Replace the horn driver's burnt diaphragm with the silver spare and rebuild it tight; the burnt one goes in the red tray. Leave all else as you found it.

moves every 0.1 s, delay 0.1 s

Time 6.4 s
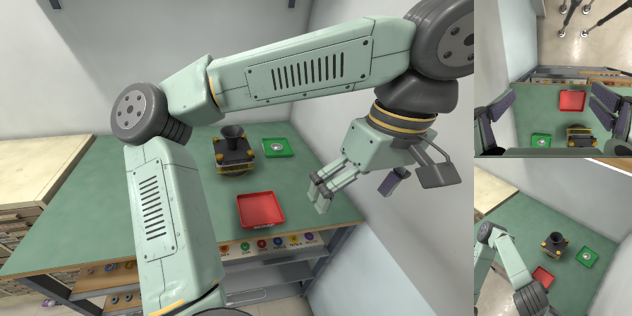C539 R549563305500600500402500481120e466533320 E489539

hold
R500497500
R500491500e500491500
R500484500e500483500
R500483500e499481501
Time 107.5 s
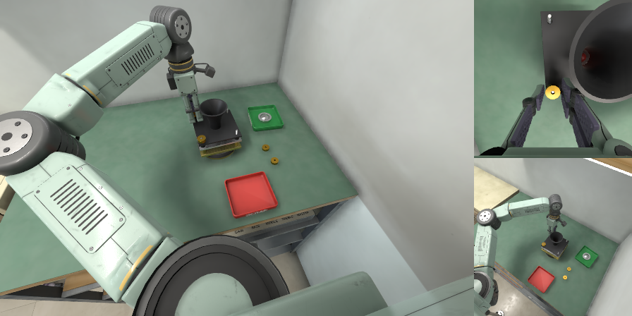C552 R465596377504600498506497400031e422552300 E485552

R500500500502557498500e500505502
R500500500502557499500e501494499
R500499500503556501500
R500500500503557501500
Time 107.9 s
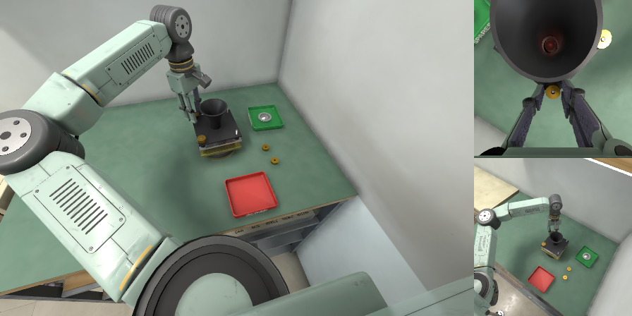C552 R465596377503600498432501427031e422552300 E485552

R500501500502557501500e499502499
R501500500502556501500e501491498
R501499499502553502484
R501500500501536501500
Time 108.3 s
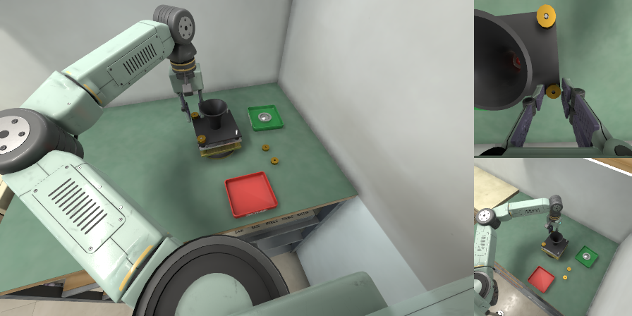C552 R465596377501600499401501489031e422552300 E485552

hold
R501500501500483500500
R501500501500457500500
R501500501500445500500
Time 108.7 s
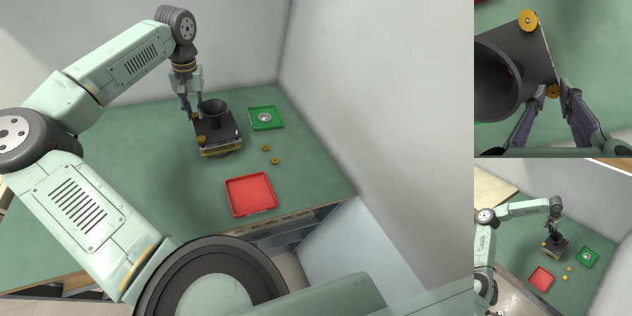C552 R465596377500600500401500484025e422550299 E485552

R501500501501441500500
R501500501501441500500
R500500501500442500500
R500500501500442500500e503485495
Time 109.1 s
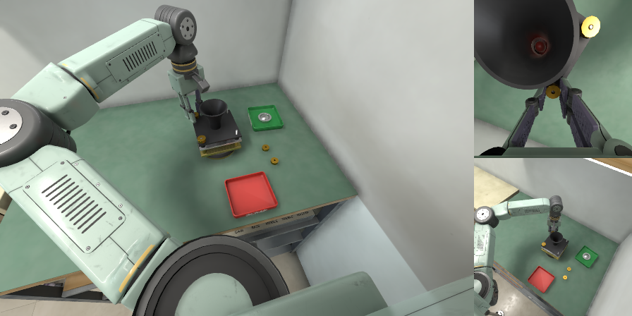C552 R465596377500600500446499416024e423546298 E485552

R500500500501442500500
R500500500500442500500
R500500500500443500500e500497498
R500500500500442500500
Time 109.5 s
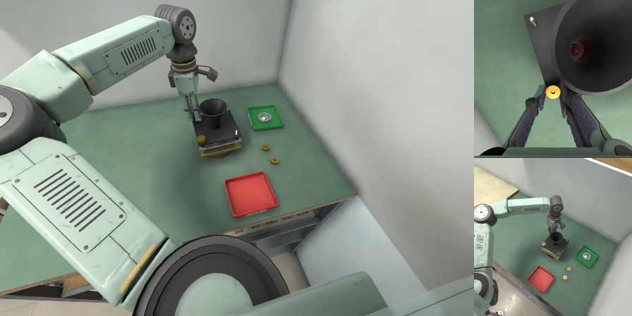C552 R465596377500600500525500403024e424541297 E485552

R500500500500443500500e500499499
R500500499500442500500e498504500
R500500499500442500500
R500500499500443500500e501495498
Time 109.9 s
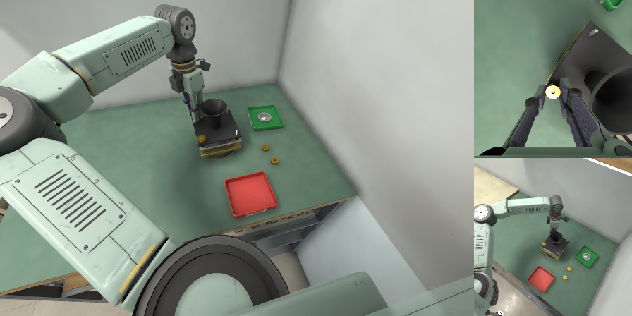C552 R465596377500600500588500453024e424541297 E485552

R500500499500443500500e499502500
R500500499500443500500
R500500499500443500500e499501499
R501500498500443500500e500502501
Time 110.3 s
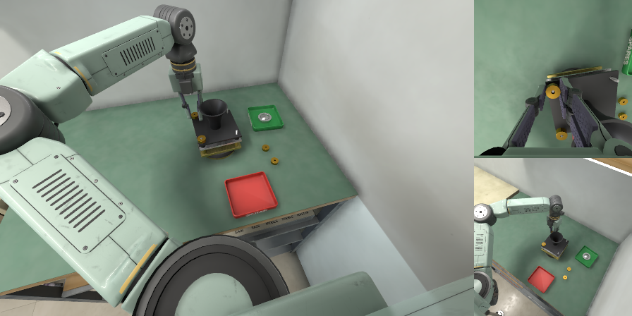C552 R465596377500600500595500533024e424540297 E485552

R501499499500443500500
R501498499499443500500e500501501
R501498499500442500500e500502501
R501497499500442500500e500499499
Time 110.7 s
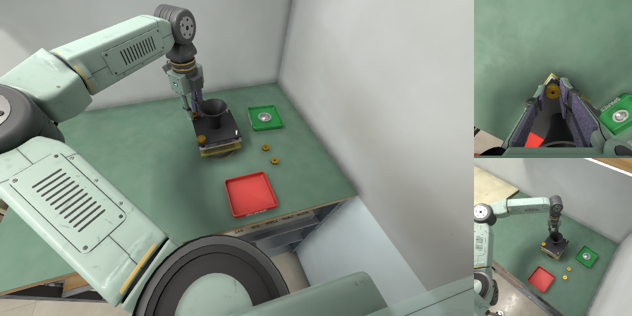C552 R465596377500600500541500591024e424541297 E485552

R501496499500442500500e500501500
R502496499500442499500e500498499
R501499500500446499500e502493498
R501500500500466500500
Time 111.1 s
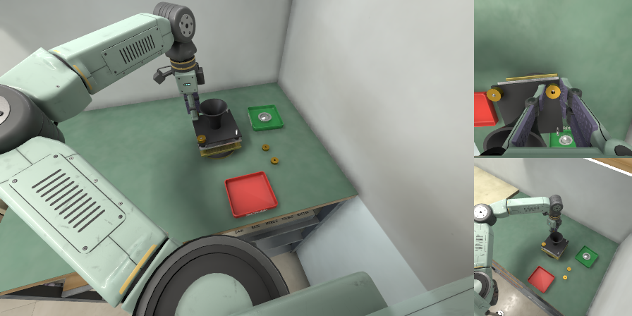C552 R465595377500600500462500592024e425539296 E485552

R501500499500487500500
hold
hold
R501492500
